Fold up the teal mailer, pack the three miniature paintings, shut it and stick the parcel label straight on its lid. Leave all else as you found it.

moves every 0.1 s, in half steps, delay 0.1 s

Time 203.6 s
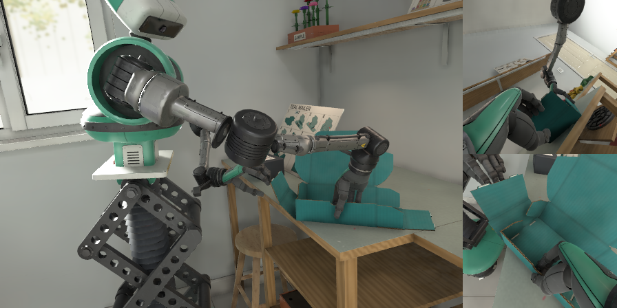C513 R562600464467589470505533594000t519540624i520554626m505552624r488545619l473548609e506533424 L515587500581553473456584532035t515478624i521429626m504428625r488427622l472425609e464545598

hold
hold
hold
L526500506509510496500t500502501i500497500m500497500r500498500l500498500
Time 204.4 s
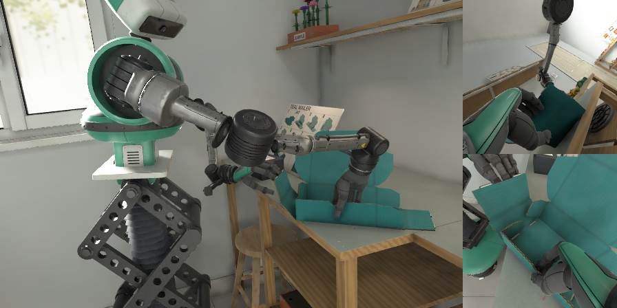C513 R562600464467589470505533594000t519540624i520554626m505552624r488545619l473548609e506533424 L524587502581550469467582547041t515481625i521425625m504425625r488424622l472422609e467540601

L541502511518516491500t500502500i500498500m500497500r500498500l500498500
L531502507515512489500t501507500i500494500m500494500r500493499l501495500
L528500504513510490500t501502500i500499500m500499500r499497499l500499500
L524500501512508493500t500506500i500494500m500494500r499492500l501496500
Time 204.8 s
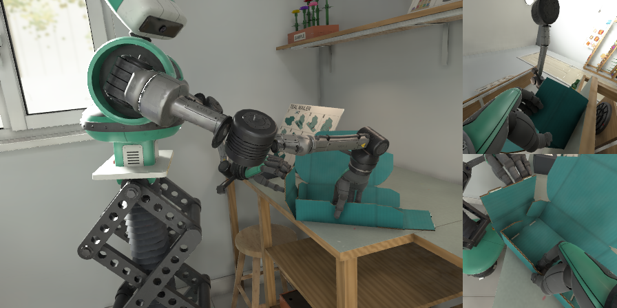C513 R562600464467589470505533594000t519540624i520554626m505552624r488545619l473548609e506533424 L532587504581548467479577561052t515487625i521420626m504420625r488419621l473418609e471533603

L524500501512508493500t500501500i500499500m500498500r500498500l500498500
L522500502512508493500t500507500i500493500m500492500r500495500l500493500
L522500502513508490500t500502500i500498500m500495500r500499500l500497500
L523502503511508491500t500507500i500493500m500489500r500494500l500497499
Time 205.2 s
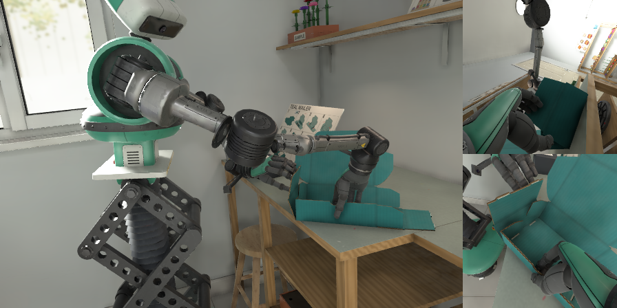C513 R562600464467589470505533594000t519540624i520554626m505552624r488545619l473548609e506533424 L536587504582546466487572568062t515491625i521415626m504414625r487414621l472411609e473531603

L522502502511508491500t500503500i500497500m500493500r500497500l500498499
L523502503510508492500t500508499i500493499m500489499r500493500l500493498
L522504502510508492500t500505499i500496499m500493499r500496500
L525506503508508492500t500507500i500494500m500491499r500494500l499491497
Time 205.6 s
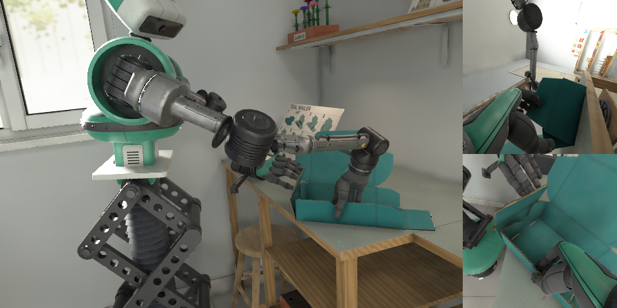C513 R562600464467589470505533594000t519540624i520554626m505552624r488545619l473548609e506533424 L540587505583543465496568574077t515498624i521408625m504404625r487408621l473409609e475529602

L525506503508508492500t500503500i500498500m500496500r500498500l499495498
L525506503507508491500t500505500i500494500m500494500r500494500l499493497
L527506502507510491500m500501501r500496500l500496498e521490487
L527508502504514490500t500504500i499495500r500496500l500496498e525490483
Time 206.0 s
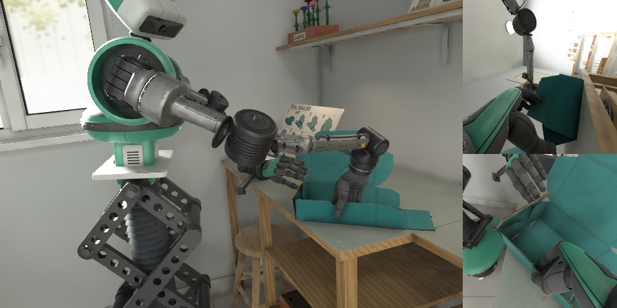C513 R562600464467589470505533594000t519540624i520554626m505552624r488545619l473548609e506533424 L545588505584539462505564577089t515504624i521402625m504398625r487402622l472402606e478528600

L526506500501520487500t501500500i499499500m500505500r501500500l500499500e529490477
L527506497498524484500t500499500m500503500r500501500
L526504496495528483500i500502500r500501500
L517506495497520488500
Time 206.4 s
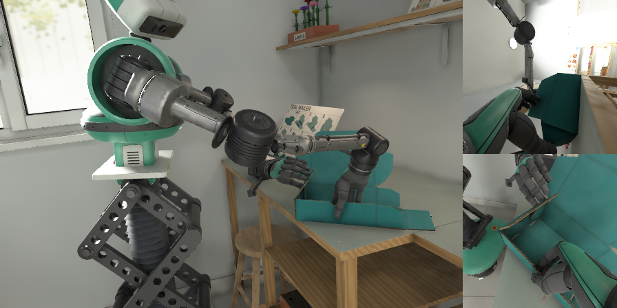C513 R562600464467589470505533594000t519540624i520554626m505552624r488545619l473548609e506533424 L549588504580529448524563574088t515504624i521400625m504402625r487402622l473403606e484527594

L509504496i500502500
Li500502501
Li501502501
hold
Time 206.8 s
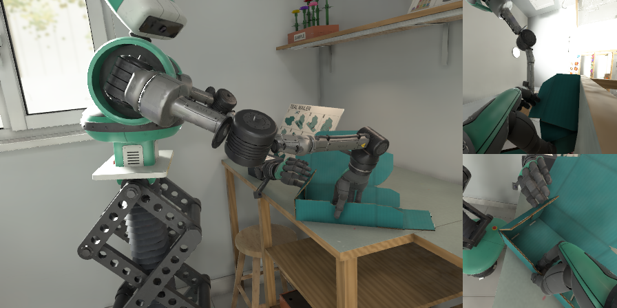C513 R562600464467589470505533594000t519540624i520554626m505552624r488545619l473548609e506533424 L550588504579527445529563572087t515504624i520402625m504402625r487402622l473403606e485527593

hold
L503500497t500498500i500502500m500503500r500502500l500501500
L502498495t500493501i500503500m500502500r500505500l500503501
L501496491t501477501i500510501m500506500r500505500
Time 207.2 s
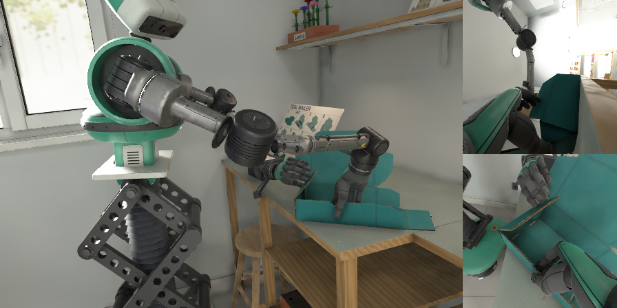C513 R562600464467589470505533594000t519540624i520554626m505552624r488545619l473548609e506533424 L550588504579528445528563572084t515503624i521403625m504404625r487404622l473407608e485527593

L499496492t502462498i500518502m500509500
L499496492t502459495i500520501m500510500
L501496491501498502500l499497499
L499496487t503474491i500519496m500515498r500506500l499502501
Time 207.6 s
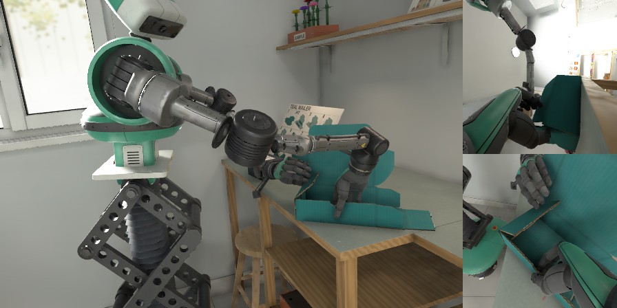C513 R562600464467589470505533594000t519540624i520554626m505552624r488545619l473548609e506533424 L549587503579528446528562573044t514474625i520418627m504414625r487407622l473409609e485527593

L501498487502496504500t503484493i500514497m500514498r500509500l499502501
L499498483502496504500t503492497i500507498m500507500
L499498481504496505500t502503500i501500500r500508500l500508501
L501498480504496505500t502515502i501490501m500492502r500502500l500506501
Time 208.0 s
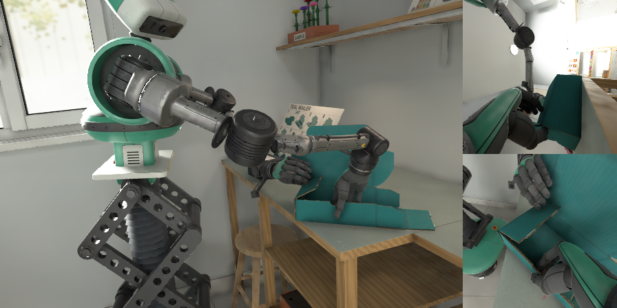C513 R562600464467589470505534594000t519539624i520554626m505552624r488545619l473548609e506533424 L549587501581530449525562575032t513474623i520429625m504426624r487417622l473413610e484527594

L501500480504496505500t503515501i501488501m500492501l500501499
L504502488502496506500t504513501i501490500r500499500l500498499
Lt504507500i501494500
L507504497502500504500t504504500
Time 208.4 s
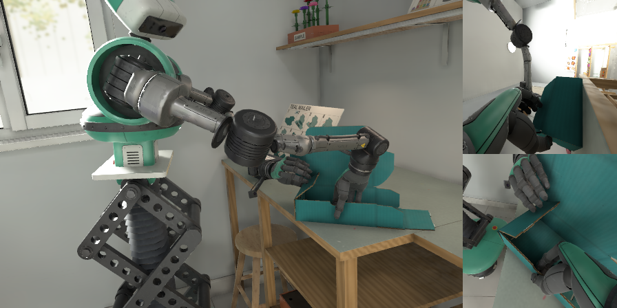C513 R562600464467589470505533594000t519540624i520554626m505552624r488545619l473548609e506533424 L548587499582531452522561576059t514491624i521416625m504418625r487417622l472415609e484528594

Lt504500500i500499500
Lt502492500i500504500m500502500r500504500l500505500
L506504498502500504500t501479498i500510499m500505499r500505500
L506504493505492507500t502465494i499518498m500509498
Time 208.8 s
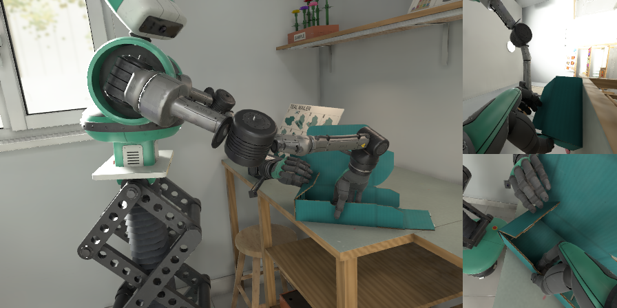C513 R562600464467589470505534594000t519540624i520554626m505552624r488545619l473548609e506533424 L548587499582532452521561577061t515493624i521414625m504419625r487419622l473418609e484527594

L506504489510482509500t504457490i499522497m500510498
L506504484520478511500t504469493i500515498m500505499
L507504480527480513500t505474493i501513498m500506499r500502500l500501500
L508502477532482515500t504484496i501505499m500502500r500501500e496502502
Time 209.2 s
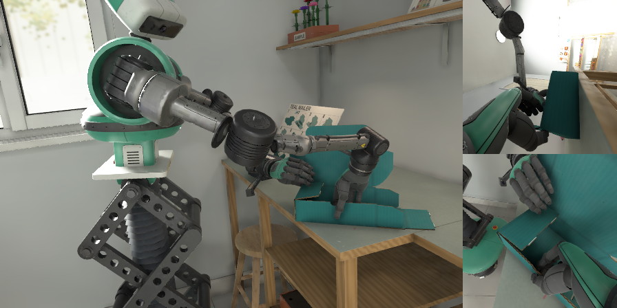C513 R562600463467589470505534594000t519539624i520553626m505552623r488545619l473548609e505533423 L549588499585540466508553584032t513476623i520429624m504429623r487422622l472420609e482529596

L508504477533484517500t503498500i501497501m500496501r500499500l500499500e510492494
L507504480522490512500t503508501i501490501m500491502r500497500l500498500e515490489
L503506486511498506500t503508501i501489502m500492502e510496492
Lt504505501i501491501m500495501
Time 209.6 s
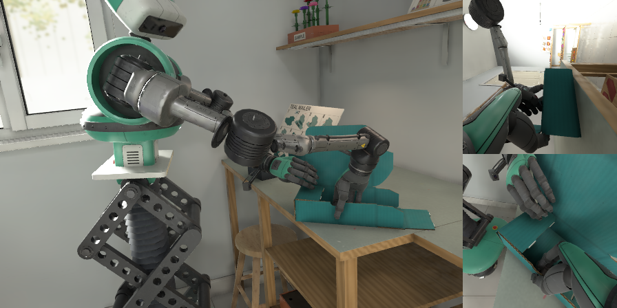C513 R562600463467589470505534594000t519539624i520553626m505552623r488545619l473548609e505533424 L550589497584551482496538593047t512485624i521423625m504423625r487421622l472419609e482528596

L501504497t504502501i500495501
Lt504500500
hold
Lt502498500r500502500l500501500
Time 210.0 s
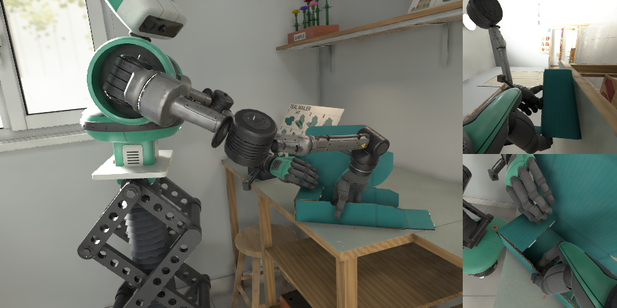C513 R562600463467589470505534594000t519539624i520553626m505552623r488545619l473548609e506533424 L550589497584552482497537593054t515488624i520418626m504421625r487420622l472419609e482528596

L502504499501498502500t502496500i501500500m500501500r500503500l500503500
L500504500502496504500t501497500i501501500m500499500r500501500l500501500
L496504502502494504500t501501500i501499500m500496500r500495500l500496500
L495506504504492505500t500503500i500498500m500495500r500493500l501496500
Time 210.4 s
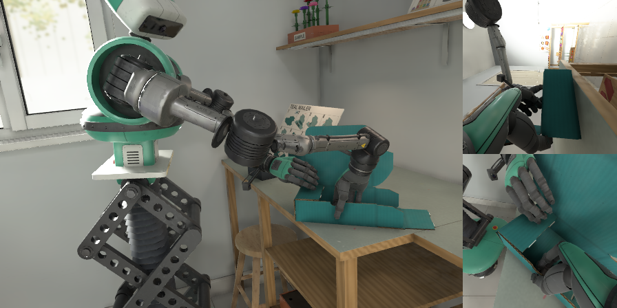C513 R562600463467589470505534594000t519539624i520553626m505552623r488545619l473548609e506533424 L550589497584553484495537593054t515488624i521418626m504421625r487422622l472421609e482528596

L495506504504490505500t501503500i500497500m500495500r500494500l500493500
L495504504503488507500t501505500i501496500m500495500r500495500l501496500
L493502503501484513500t501504500i501497499r500496500l500495500
L491500499501476523500t501505500i502495499m500496500r500496500l500496499
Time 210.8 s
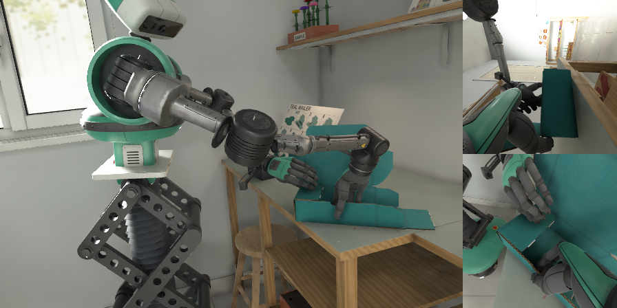C513 R562600463467589470505534594000t519539624i520553626m505552623r488545619l473548609e506533424 L548589498582557492485535592066t515494624i520413625m504413625r487413622l473412609e483527595

L491500495498470531500t501500500i502500500m500501500r501500500l500499500
L493498488491472536500t500498500m500501500r500501500
L494498485487476536500t500495500i501506501m500504500r500504500l500504500e519488483
L496498484481480534500t500493500i500505500m500502500e517490484
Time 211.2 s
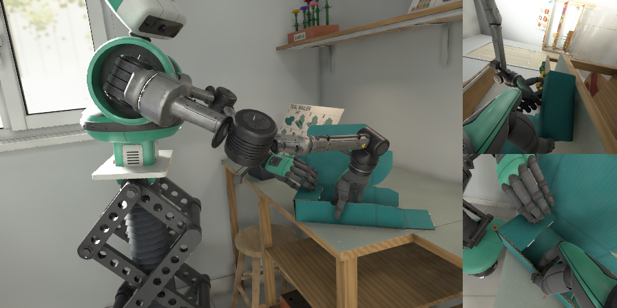C513 R562600463467589470505534594000t519539624i520553626m505552623r488545619l473548609e506533424 L545589496568574502461534585065t515493624i521412625m504414625r488414622l473412609e487525592

L498500484481480532500t501482499i500510500m500504499r500505500l500505500
L500500485479482528500t502470496i500517499m500508499
L500502485479482524500t502471494i501519498m500510499r500505500l500504500
L500502485478482520500t501479495i501515498m500508499r500506500l500505500
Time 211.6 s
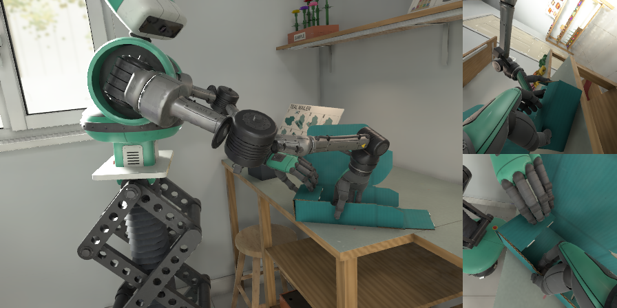C513 R562600463467589470505534594000t519539624i520553626m505552623r488545619l473548609e506533424 L544589493552585499443536574038t516476623i520424625m504422624r488419622l473418609e488525590

L503502481475482519500i501513498m500508499r500507500l500506500
L505502481475484519500t500491498i501507499m500505500r500509500l500509500
L506502482479486517500t501497500i501501501m500501501
L505502485488492512500t502500500i501497501m500498501
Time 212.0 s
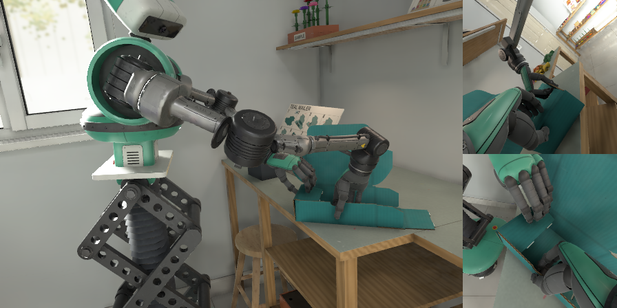C513 R562600463467589470505533594000t519539624i520553626m505552623r488545619l473548609e505533423 L543589490541591490430538560030t514475623i520431624m504429624r488429622l473427609e487528589

hold
Lt502499500i500498500
Lt502497500i500501500m500501500r500503500l500503500
Lt502498500
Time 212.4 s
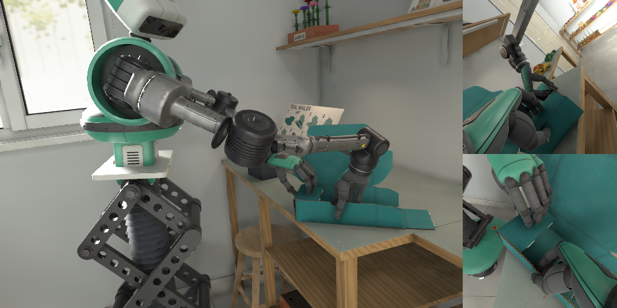C513 R562600463467589470505533594000t519539624i520553626m505552623r488545619l473548609e505533423 L543589489539591489428538559035t516477624i521427625m504428625r488430622l473428609e487529589

hold
L506504498498492505500t501494499i500502500m500501500
L504504490493478514500
L504504483489468522500t501492499m500501500e512514467
L503504481488464524500e513514462
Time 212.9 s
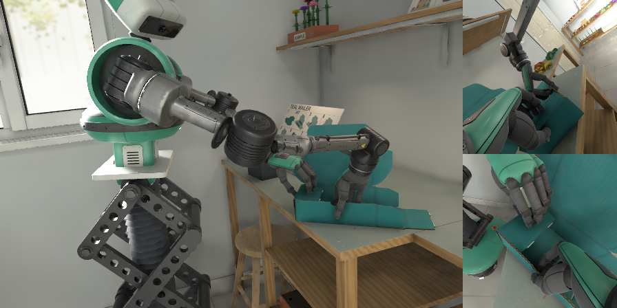C513 R562600463467589470505533594000t519539624i520553626m505552623r488545619l473548609e505533423 L542589488535593489421536551033t516477624i521429625m504429624r488433622l473431609e488530586

L503504486492472518500i500502500e509512470
Li500501500e506508482
Lt503493499
L505504496m500502500
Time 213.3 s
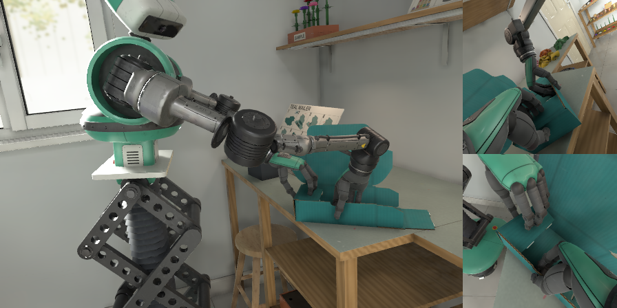C513 R562600463467589470505533594000t519539624i520553626m505552623r488545619l473548609e505533424 L542589486527596490411529536032t515476624i521429625m504429624r488433622l473431609e489532582

hold
L505506496502502504500t504494499
L506510498505506513500
L506512498510510524500
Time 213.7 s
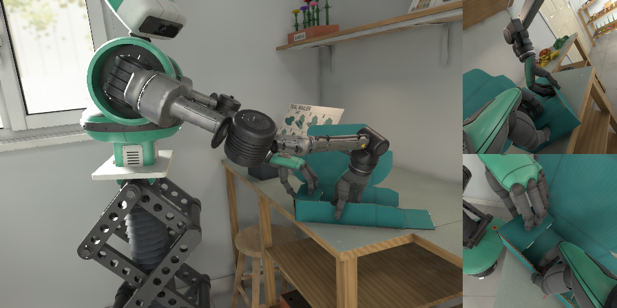C513 R562600463467589470505533594000t519539624i520553626m505552623r488545619l473548609e505533423 L542589486526596491411528537032t516476624i521430625m503429624r488433622l473431609e490531582

L506514498512512530500
L506512498512512530500t501495499
L506510498508508518500
Lt500497500i500501500
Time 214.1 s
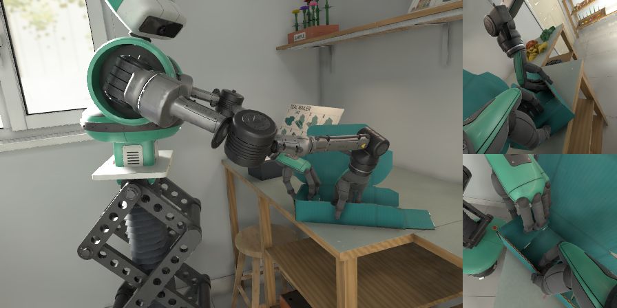C513 R562600463467589470505533594000t519539624i520553626m505552623r488545619l473548609e505533423 L542591486507600497411508546029t518473623i521429625m504430624r488433622l473431609e494526579

Lt500496500i500502500m501502500r500502500l500502500
L503504501
Lt500496499
L503510501502502504500
L504516500504504509500m500503500
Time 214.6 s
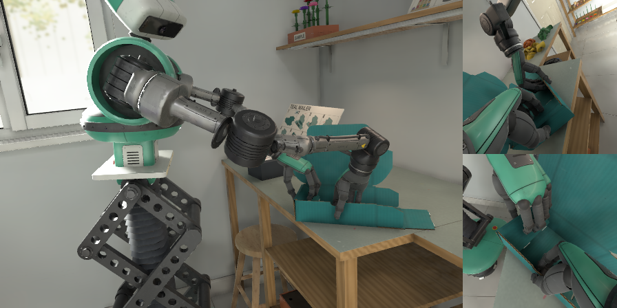C513 R562600463467589470505533594000t519539624i520553626m505552623r488545619l473548609e505533423 L542591486506600497412507546028t518473624i520430625m504430625r488435622l472433609e494526579

L506522500507504512500
L506526498507504512500t499497499m500501500
L506526498505504513500e509494481
L506526500505504513500t499494499i500503500m500501500
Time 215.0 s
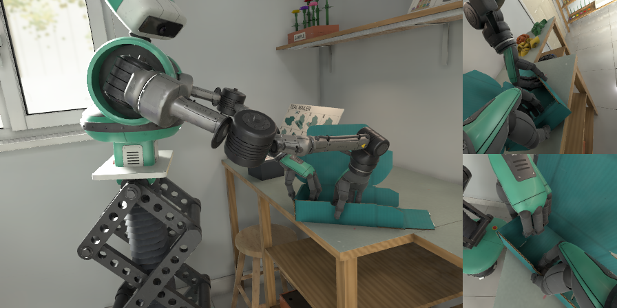C513 R562600463467589470505533594000t519539624i520553626m505552623r488545619l473548609e505533423 L542595485498600501413498549027t517473623i520430625m504431625r488435622l472433609e496525576

L507520501504504509500t500493499m500502500r500501500l500501500
L505514502t500491498i500504499
Lt500490498i500505499m500502500r500502500l500501500
Lt500489498i500505499l500501500
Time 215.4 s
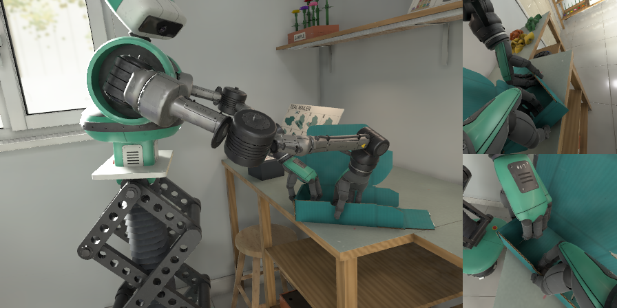C513 R562600463467589470505533594000t519539624i520553626m505552623r488545619l473548609e505533424 L542597485494600503414494550025t517472623i520432625m504433625r488436622l472434609e497524574

Lt500488497i500506499m500502499
Lt500486496i500506499m500502499l500501500
Lt500485496i500507499m500503499
Lt501485496
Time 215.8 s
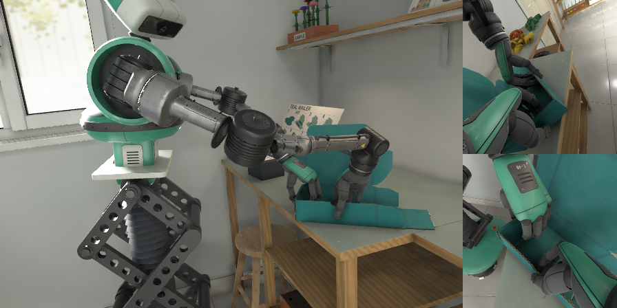C513 R562600463467589470505533594000t519539624i520553626m505552623r488545619l473548609e505533424 L542597485494600503414493550022t517471623i521433625m504435624r488437622l472435609e496524574

Lt501484495i500507498
L505504502499500498500t501483495i500508498
L503504503498500496500t501481494i500509498m500502500r500501500l500501500
L503502503498500494500t501481494m500503500
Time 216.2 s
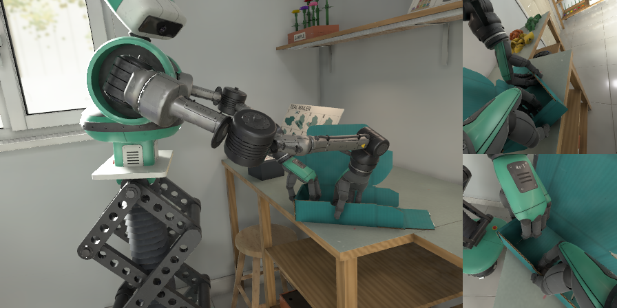C513 R562600463467589470505533594000t519539624i520553626m505552623r488545619l473548609e505533424 L541597485495600503414494550019t517469623i521434625m504436624r488437622l472435609e496525575

L503502503497500493500t501480493i499511497m500504499r500502500l500502500
L505502502495500493500t501480493i499512497m500504499
L505502502496500495500t501479493m500504499r500502500l500502500
L506500504498500494500t502479492i500512496m500504498
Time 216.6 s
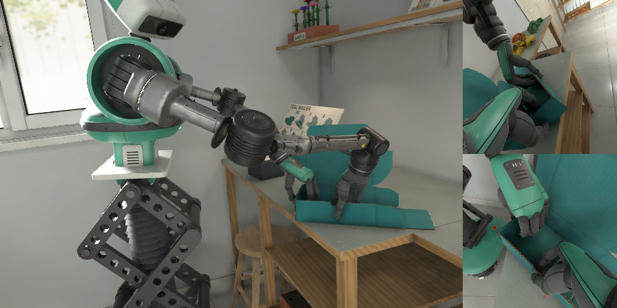C513 R562600463467589470505533594000t519539624i520553626m505552623r488545619l473548609e505533424 L541597486498600501414498551015t517467623i520436625m504438624r488439622l472437609e495525576

L504500505498500494500t502477492i500513496m500505499r500502500l500502500
L504502505497500493500t502477491i500514496
L505500502494500492500t502477490i500515495m500505498
L505500502491500484500t502476490i500516495m500506498r500501500l500501500
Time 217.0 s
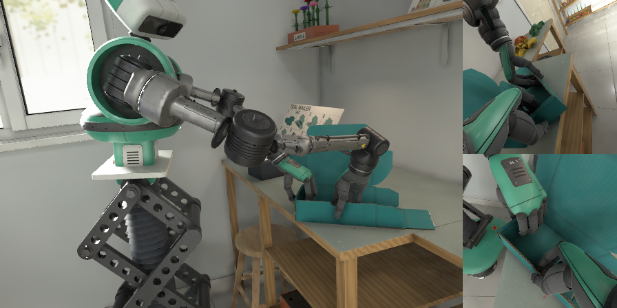C513 R562600463467589470505533594000t519539624i520553626m505552623r488545619l473548609e505533424 L540597486503600498414503551010t517464622i521437625m504439624r488441622l472439609e494527579

L503498503487500479500t502475489i499517494m500507498r500502500l500502500
L503498503486500478500t502474489
L505498502488500481500t502473488i499517493m501507497
Lt502473487i500517493r500505498
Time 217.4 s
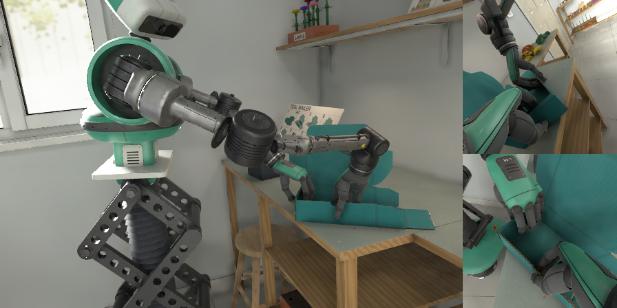C513 R562600463467589470505533594000t519539624i520553626m505552623r488545619l473548609e505533424 L540597486515598491415518550008t517462622i520438625m504440625r488442622l472441609e489531583

L509498501499498498500t503472487i500518493
L513502499506498510500
L514506498512500519500t503471485i500519492m500508496e529472475
L514508498514500524500t503470484i500519492
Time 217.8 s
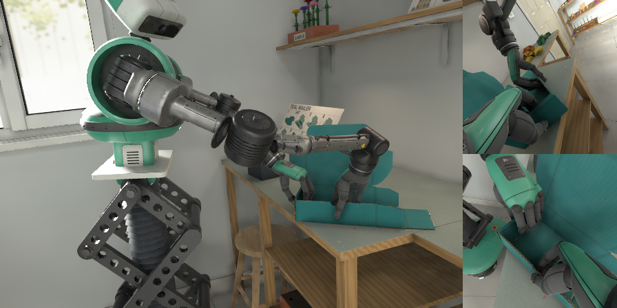C513 R562600463467589470505533594000t519539624i520553626m505552623r488545619l473548609e505533424 L540597486510599494415512551008t517463623i520439625m504441624r487443621l472441609e492529581

L514512498514500524500t503468483i500519492
L513514499514498524500
L511516500513500521500
hold
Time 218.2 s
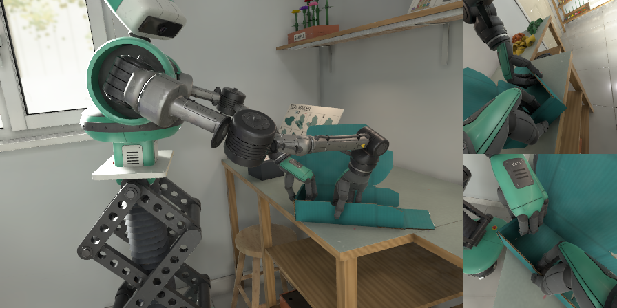C513 R562600463467589470505533594000t519539624i520553626m505552623r488545619l473548609e506533424 L540597486495600503414494551008t517464623i520440624m504442623r487445621l472441609e496524576

L507516501504500505500
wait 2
Lt501480492i500510497m500503499
Lt500498500i500501500m500501500r500501500
Lt500501500i500499500m500499500r500499500l500499500
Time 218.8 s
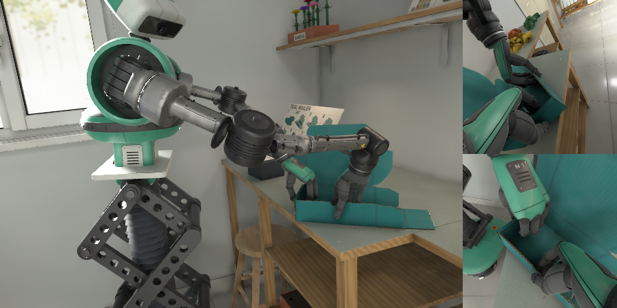C513 R562600463467589470505533594000t519539624i520553626m505552623r488545619l473548609e505533424 L540597486493600504414492551009t517465623i520440624m504442623r488446620l472441609e497524575

Lt500501500i500498500m500498500r500498500l500498500
Lt500500499i500498500m500497500r500497500l500497500
Lt500500499r500497500l500497500
L503502503i500499500m500498500
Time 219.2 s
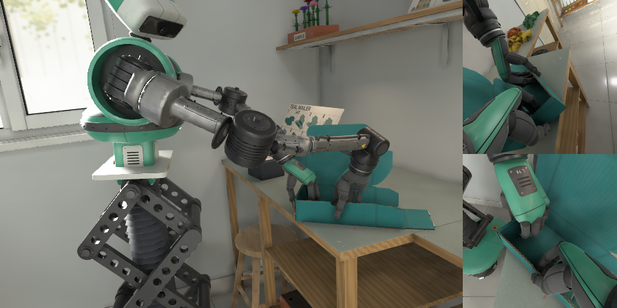C513 R562600463467589470505533594000t519539624i520553626m505552623r488545619l473548609e505533423 L541599486493600504414491551016t517469624i520437625m504439623r487443620l472439609e497524574

L506500500
L508498499499500498500
L508496499i500501499
L506496500t498499501i501498501m500497502r500496501l501498500
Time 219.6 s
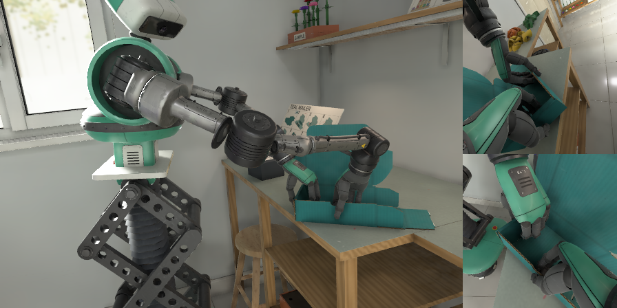C513 R562600463467589470505533594000t519539624i520553626m505552623r488545619l473548609e505533423 L541599486493600504414492551019t518470624i520435625m504438623r487441621l472437609e497524574

L506496500499500498500t498494499i501501500m500498501r500498501l501500500
Lt499488497i501504499m500501500
Lt499487496
Lt499490497m500501500
